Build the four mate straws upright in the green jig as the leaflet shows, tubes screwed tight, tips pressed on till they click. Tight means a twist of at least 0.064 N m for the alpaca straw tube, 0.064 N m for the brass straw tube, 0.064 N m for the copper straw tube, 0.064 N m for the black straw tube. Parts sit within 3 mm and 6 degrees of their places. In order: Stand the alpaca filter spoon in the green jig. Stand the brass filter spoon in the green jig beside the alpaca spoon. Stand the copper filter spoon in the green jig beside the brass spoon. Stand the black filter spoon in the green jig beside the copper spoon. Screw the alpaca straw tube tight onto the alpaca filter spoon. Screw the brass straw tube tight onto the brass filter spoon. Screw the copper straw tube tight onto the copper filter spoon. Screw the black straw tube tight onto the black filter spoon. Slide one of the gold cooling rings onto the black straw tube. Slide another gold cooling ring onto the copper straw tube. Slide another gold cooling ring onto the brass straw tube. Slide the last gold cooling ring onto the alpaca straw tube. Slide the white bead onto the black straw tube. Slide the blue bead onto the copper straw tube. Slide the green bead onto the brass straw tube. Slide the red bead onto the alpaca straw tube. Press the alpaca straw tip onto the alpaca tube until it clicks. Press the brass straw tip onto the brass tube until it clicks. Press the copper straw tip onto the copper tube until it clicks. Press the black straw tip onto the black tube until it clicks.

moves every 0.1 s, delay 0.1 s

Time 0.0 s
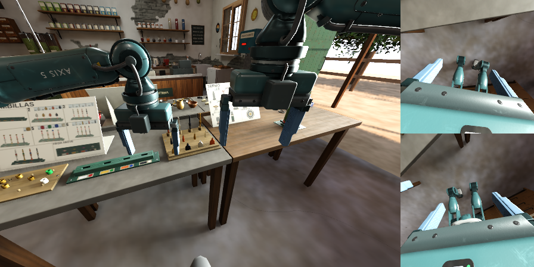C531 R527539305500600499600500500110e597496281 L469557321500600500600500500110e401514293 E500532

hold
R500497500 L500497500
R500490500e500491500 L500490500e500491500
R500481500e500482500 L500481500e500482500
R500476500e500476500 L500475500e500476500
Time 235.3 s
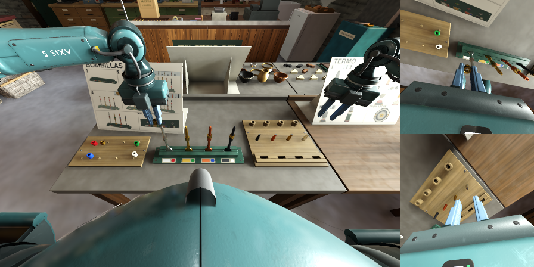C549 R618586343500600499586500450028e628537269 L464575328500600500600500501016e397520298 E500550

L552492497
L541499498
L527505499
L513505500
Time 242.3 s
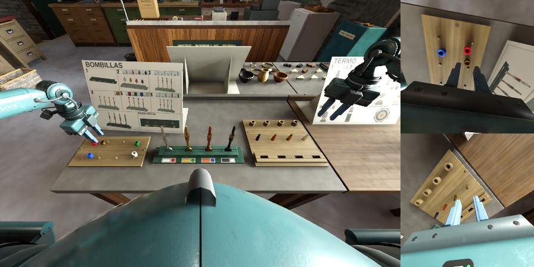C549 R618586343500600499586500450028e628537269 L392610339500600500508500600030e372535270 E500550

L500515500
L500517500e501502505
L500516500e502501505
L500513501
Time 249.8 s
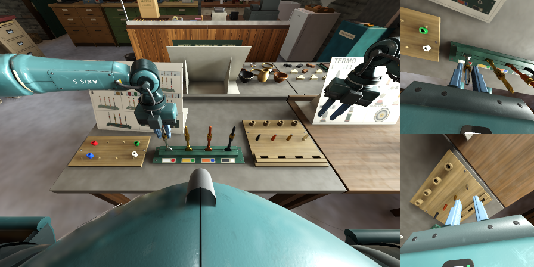C549 R618586343500600499586500450028e628537269 L468592327500600500600500500022e399525301 E500550

L500500500
hold
hold
L500486500e502490499
L500471500
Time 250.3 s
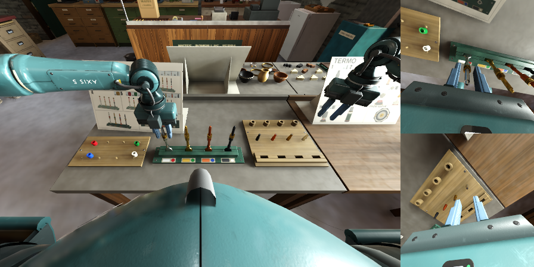C549 R618586343500600499586500450028e628537269 L468592327500600500600500500030e399525301 E500550

L500458501
L499456500
L494465500
L487482499500501500500
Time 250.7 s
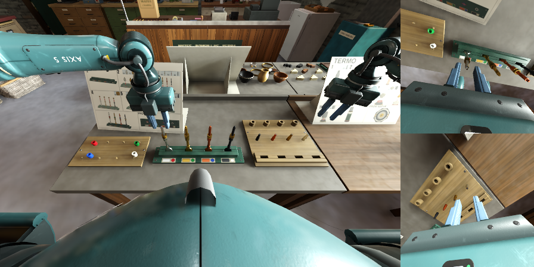C549 R618586343500600499586500450028e628537269 L468577327500600501600500500030e399518299 E500550

L475504499500502500500
L466521497
L461534497499502501500e472517479
L461540497500503501500e474518478
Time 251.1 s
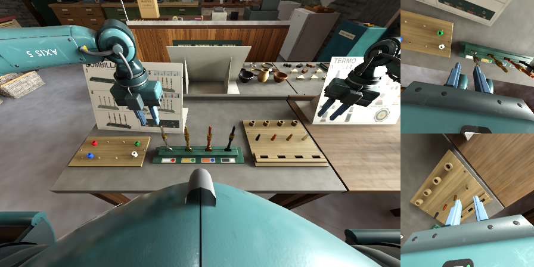C549 R618586343500600499586500450028e628537269 L459576326501600501600499499030e392520293 E500550

L463544497500503500500e477519478
L464545497500502500500
L466545498500502500500
L469543498500502500500
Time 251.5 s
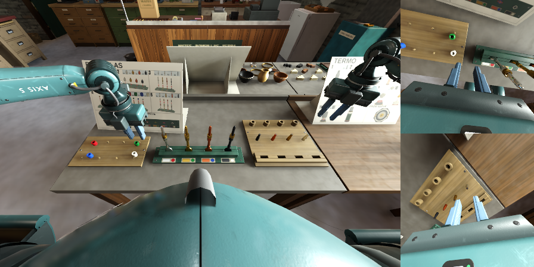C549 R618586343500600499586500450028e628537269 L443594325500600500600500495030e382528284 E500550

L476537498500502500500
L485527498
L493515499
hold
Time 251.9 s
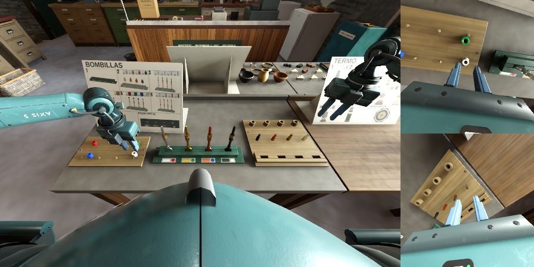C549 R618586343500600499586500450028e628537269 L433609324500600500600500492030e377534279 E500550

hold
hold
hold
L500504501500501500500
L500509501
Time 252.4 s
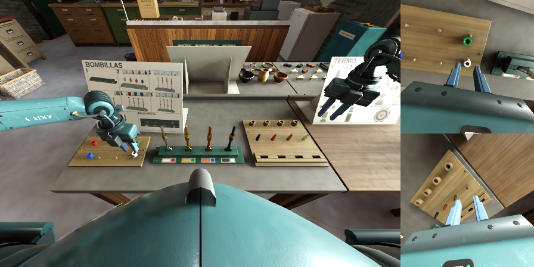C549 R618586343500600499586500450028e628537269 L432611324500600500600500492030e377535279 E500550

L500515500
L500517500
L500516500
L500513500
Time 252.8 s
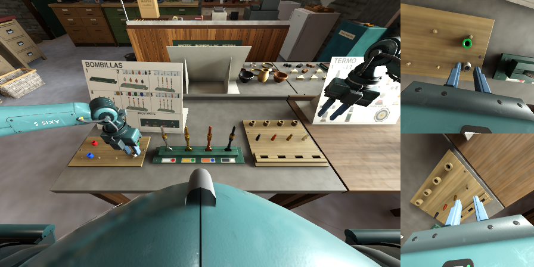C549 R618586343500600499586500450028e628537269 L432617324500600500600500491030e378537280 E500550

L500507500
hold
hold
L500500499500500500482
hold
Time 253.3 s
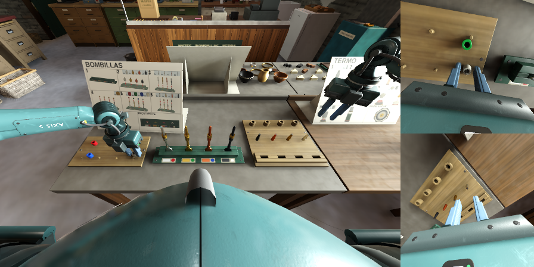C549 R618586343500600499586500450028e628537269 L432619324500600500600500491030e378538280 E500550

L500500500
hold
hold
hold
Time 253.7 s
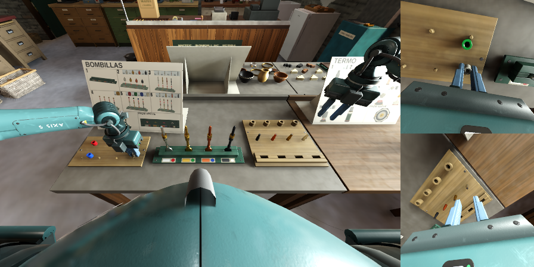C549 R618586343500600499586500450028e628537269 L432619324500600500600500491016e378538280 E500550

L500500500500500500494
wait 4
L500487500
L500473500
L502459501500499500500e497483495
L506451501e500480498
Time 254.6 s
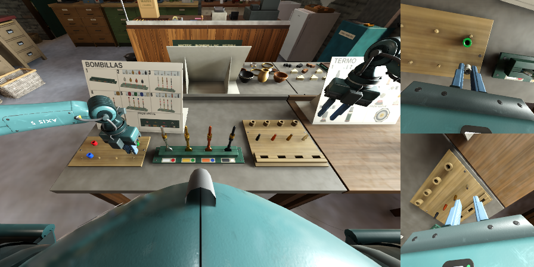C549 R618586343500600499586500450028e628537269 L432612324500600500600500491016e377536279 E500550

Re501499500 L513448501500499500500
L521451500
L530454502500499500500
L536461501
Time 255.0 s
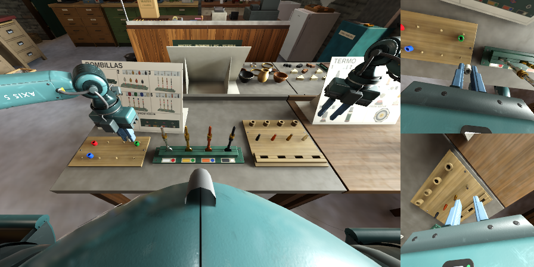C549 R618586343500600500586500450028e628537269 L439591324500600501600500493016e378528280 E500550

L542467502500499500500
L546471501500498500500
L549477501
L551482502500499500500
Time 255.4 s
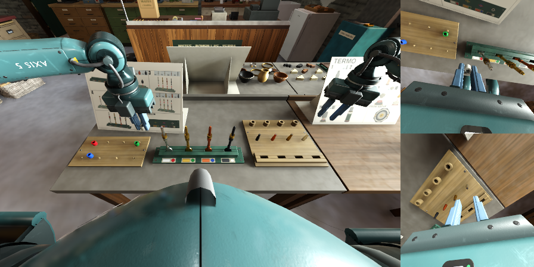C549 R618586343500600499586500450028e628537269 L454579325500600501600500495016e388521290 E500550

L553486502500499500500
L554489501e545487526
L554492501500499499500e546488522
L554495501
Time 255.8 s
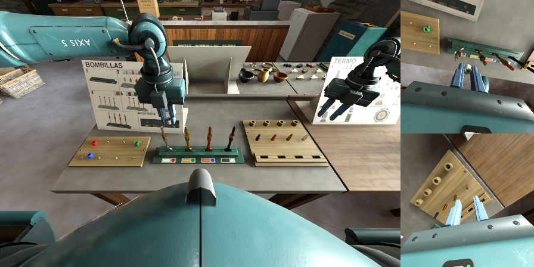C549 R618586343500600499586500450028e628537269 L479572326499600500600501496016e406515302 E500550

L555497502500499499500
L555498502
L555500501500498499500
L554502501
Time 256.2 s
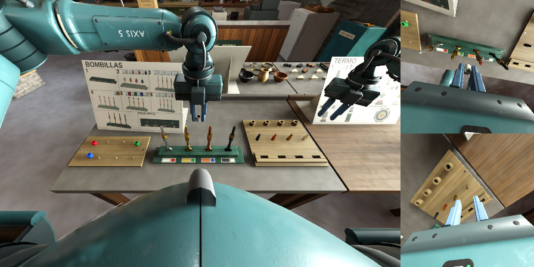C549 R618586343500600499586500450028e628537269 L501570327500600500600500498016e426513310 E500550

L553504501e551500504
L550505502501499500500
L540504501
L528504501
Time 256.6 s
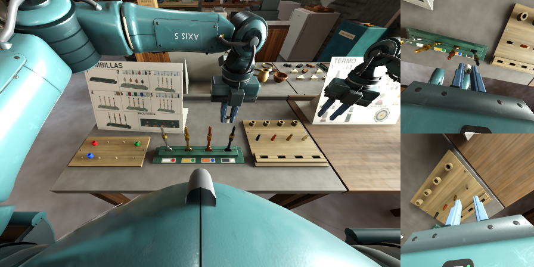C549 R618586343500600499586500450028e628537269 L523572327499600500600501500016e448514312 E500550

L514502501
hold
hold
hold
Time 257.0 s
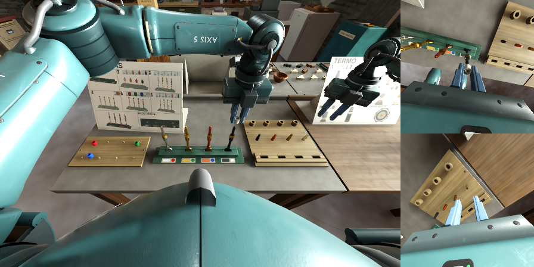C549 R618586343500600499586500450028e628537269 L528573327500600501600500500016e456515311 E500550

L500500500
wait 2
L500503500
L500506500
L500509500
L500510500
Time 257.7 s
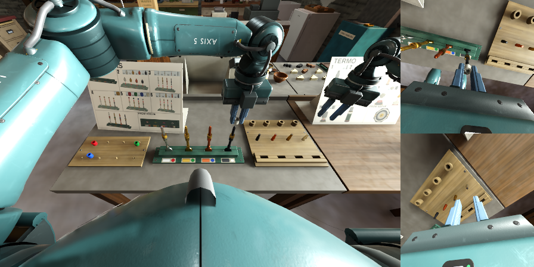C549 R618586343500600499586500450028e628537269 L528574327500600500600500500016e456515311 E500550

L500511500
L500511500
L500510500
L500508500
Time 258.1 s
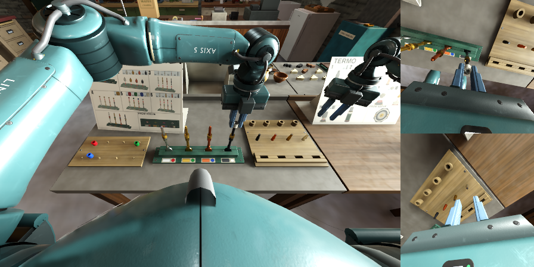C549 R618586343500600499586500450028e628537269 L528578327500600501600500500016e456517312 E500550

hold
hold
hold
L500504500
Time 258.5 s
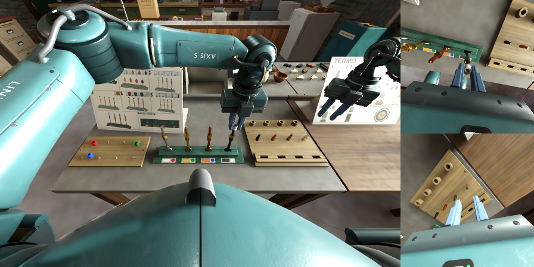C549 R618586343500600499586500450028e628537269 L528580327500600500600500500016e456518312 E500550

L500509500
L500514500
L500516500
L500515500
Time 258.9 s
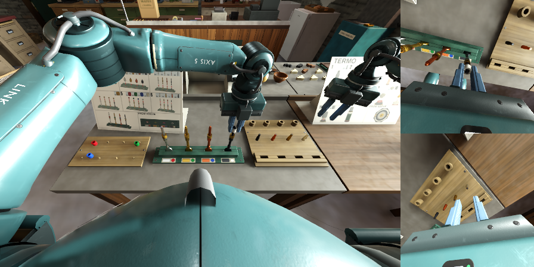C549 R618586343500600499586500450028e628537269 L528584327500600501600500500016e456520313 E500550

L500511500
L500506500
hold
hold
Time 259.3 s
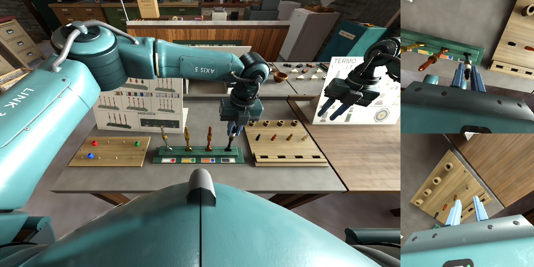C549 R618586343500600499586500450028e628537269 L528588327500600501600500500016e456523313 E500550

L500500500500500500514
hold
hold
hold
hold
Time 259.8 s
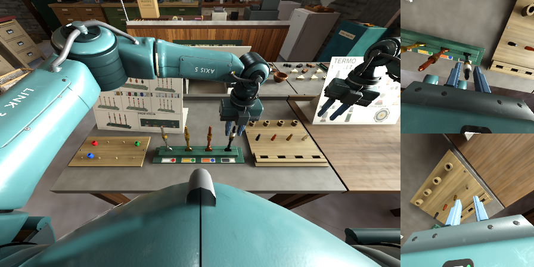C549 R618586343500600499586500450028e628537269 L528588327500600501600500500030e456523313 E500550

hold
L500487500
L499473500
L497459500500498500500
L492454500500496500500
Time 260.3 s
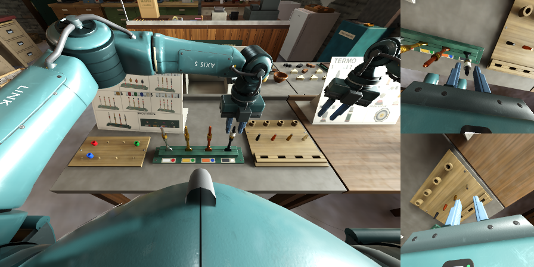C549 R618586343500600499586500450028e628537269 L528583327500600501600500500030e456520313 E500550

L480458500500493500500
L466468499500492500500
L454479499500492500500e455484496
L448488499500492500500e449489494
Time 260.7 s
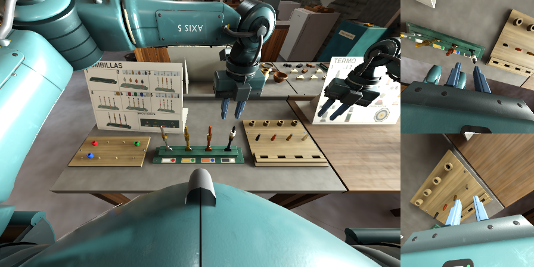C549 R618586343500600499586500450028e628537269 L520567327500600501600500509030e447511311 E500550

L445497498499491500500e448495493
L444502498499491501500
L444506499499491501500
L445509499500491501500
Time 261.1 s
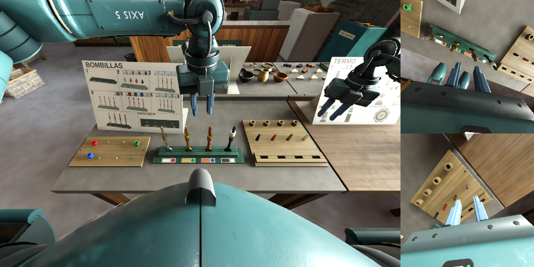C549 R618586343500600499586500450028e628537269 L498564326501600501598499521030e426509308 E500550

L446512498500491500500
L446513498500492500500
L445514499499492501500e454510475
L446515499499491501500e459509473
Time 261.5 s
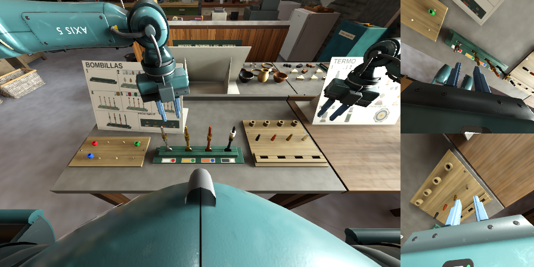C549 R618587343500600499586500450028e628537269 L476569325501600501594499533030e405513301 E500550

L448515499500491500500
L448516498500491500500
L447518498500491501500
L448519498500491501500
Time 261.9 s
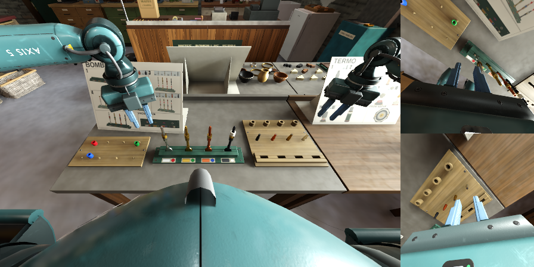C549 R618586343500600499586500450028e628537269 L454575325501600500590499544030e388518289 E500550

L449520499500492501500
L449520499500492500500
L448521499500491500500e480513466
L449522498500491500500
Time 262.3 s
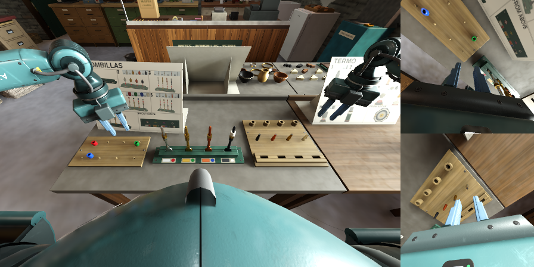C549 R618586343500600499586500450028e628537269 L432583324501600500584499555030e376526275 E500550

L450523499500491501500
L450525498500491501500
L451526498500491500500
L453527498500492500500
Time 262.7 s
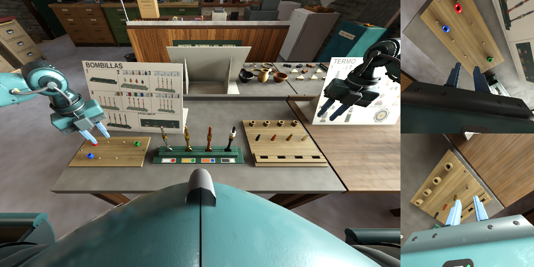C549 R618587343500600499586500450028e628537269 L411593323500600500576500565030e369532262 E500550

L455529499500492500500
L459530499500492501500
L470527499500493501500
L482522499500495500500
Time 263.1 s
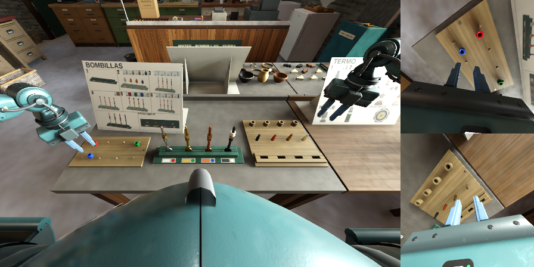C549 R618587343500600499586500450028e628537269 L394604322501600500568499573030e367535254 E500550

L492512500
hold
L500500500
hold
hold
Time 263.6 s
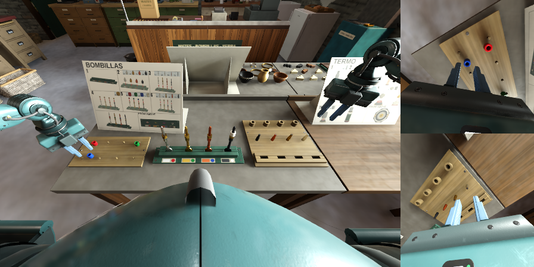C549 R618587343500600499586500450028e628537269 L387611322501600500564500577030e367536253 E500550

L500504500
L500509501
L500515501
L500517500
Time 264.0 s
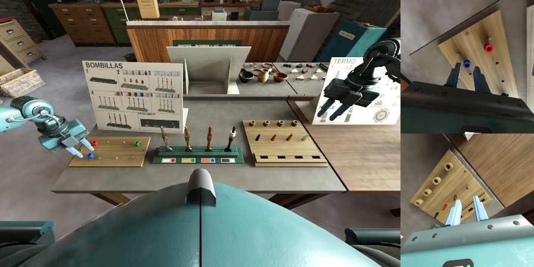C549 R618587343500600499586500450028e628537269 L387613322501600500564500577030e367537254 E500550

L500516500
L500512500
L500507500
hold
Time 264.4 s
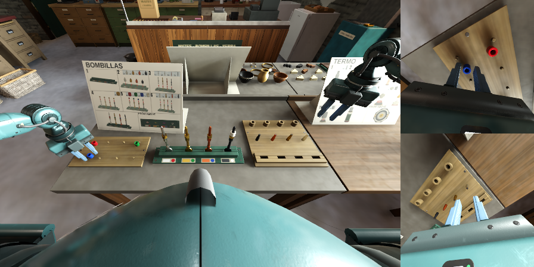C549 R618587343500600499586500450028e628537269 L387619322500600500564500577030e368537256 E500550

hold
hold
L500499500500500500482
hold
L500500500
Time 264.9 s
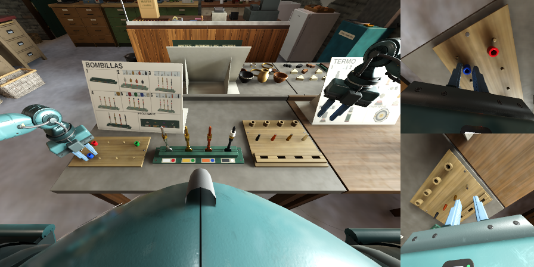C549 R618587343500600499586500450028e628537269 L387620322500600500564500577020e368538256 E500550

hold
hold
L500500500500500500493
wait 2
L502487500500502500500
L505473500500504501500
L514460501500507501500
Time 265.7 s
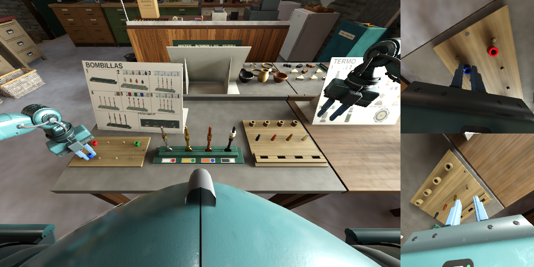C549 R618587343500600499586500450028e628537269 L388618322500600500565500576017e368537255 E500550

L524457501500509500500
Re501500500 L534458502500510500500e502490508
L540463502499510500500e505488516
L546468502499510500500e506487521
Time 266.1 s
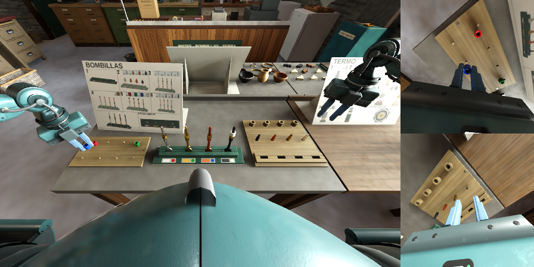C549 R618587343500600499586500449028e628537269 L397601323500600501573500568017e367535255 E500550

L548473502500510500500
R500499500 L550476502500510500500
L551478502500510499500
L553481502499511499500
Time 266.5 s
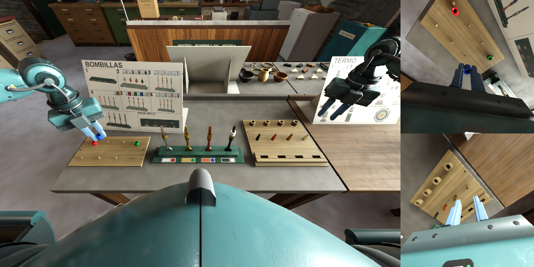C549 R618586343500600499586500450028e628537269 L413590324499600501581500558017e371529265 E500550

L553483502500511500500
L554485502500510500500e524484537
L554485501500510499500e528482536
L554487502500510499500
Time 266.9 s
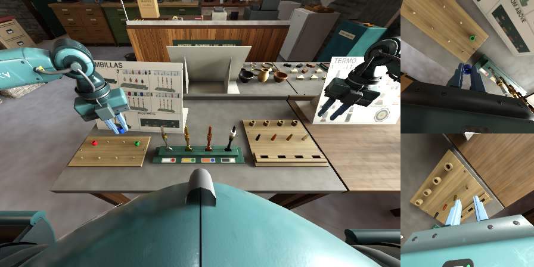C549 R618586343500600499586500450028e628537269 L435582324499600500589501545017e379523280 E500550

L555488502500510499500
L555490502500510499500
L555490502500510500500
L555491502500510500500e544488529
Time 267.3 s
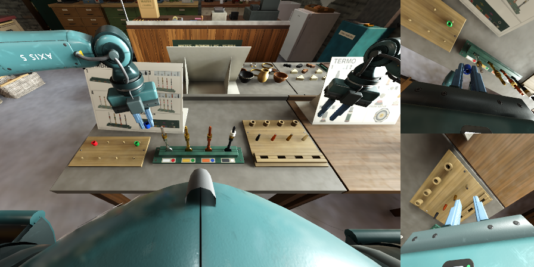C549 R618586343500600499586500450028e628537269 L458577325500600500595500532017e393518294 E500550

L555493502500510499500e546489525
L556494502500510499500
L555495502500510499500
L555496502500510500500
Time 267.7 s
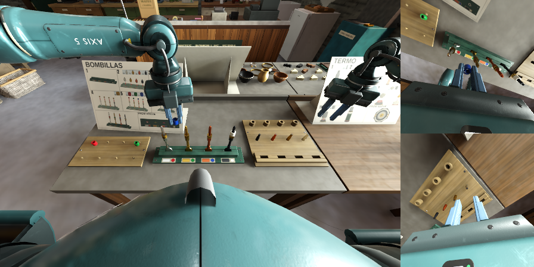C549 R618586343500600499586500450028e628537269 L481573326500600500598500518017e413514305 E500550

L552498501501509500500
L541502501501508499500
L528504501501506499500
L514503501
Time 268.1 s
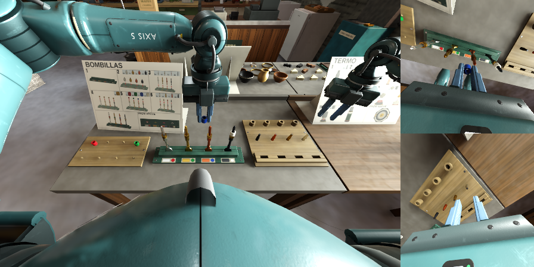C549 R618586343500600499586500450028e628537269 L503572327499600500600501504017e432514311 E500550

hold
hold
hold
hold
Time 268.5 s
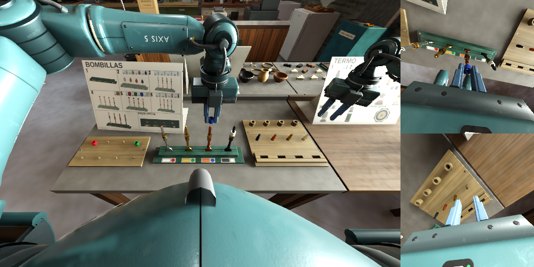C549 R618586343500600499586500450028e628537269 L508573327500600501600500501017e436514312 E500550

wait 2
L500503500
L500506501
L500509501
L500511500e500503501
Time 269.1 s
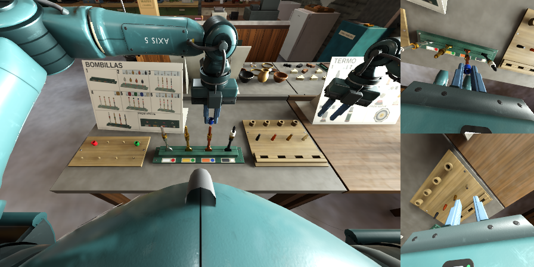C549 R618586343500600499586500450028e628537269 L508574327500600501600500501017e436515312 E500550

L500512499e500503501
L500511500e500503501
L500509500
L500507500
